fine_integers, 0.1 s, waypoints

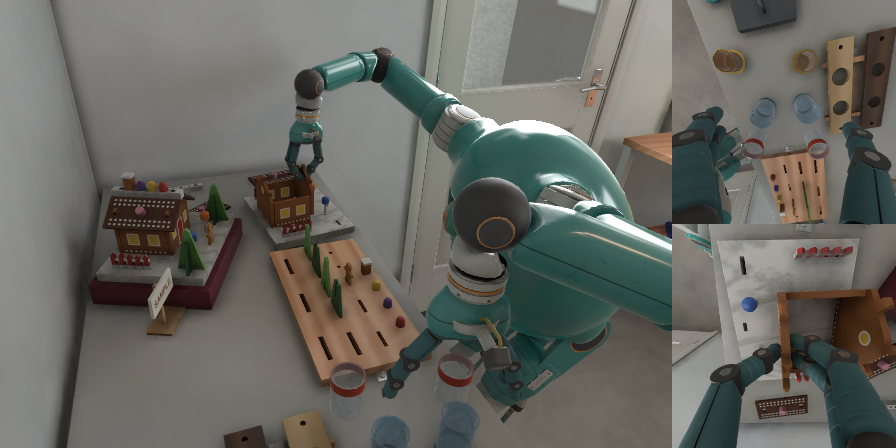R 469 -308 112, 6 2 -100, 95 30 7, 3, tips 0 -9 145, 12 11 146, -12 10 147. L 377 492 194, 1 0 -100, 100 -7 1, 126, tips 0 75 145, 12 -74 147, -12 -74 147. Base. Camera 594 865 652, -16 -85 -51, -99 17 3
46882,-30807,11207,18278,25053,836,264,0,-929,14537,1152,1070,14634,-1151,1020,14671,37673,49154,19358,22920,21356,70,12610,0,7514,14544,1152,-7407,14654,-1151,-7407,14654,0,0,0

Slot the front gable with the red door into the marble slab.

46909,-30810,10445,18168,25113,939,0,0,582,13788,1151,-46,14163,-1151,-104,14162,37665,49192,19335,22979,21337,137,12610,0,7514,14544,1152,-7407,14654,-1151,-7407,14654,1,-9,-1
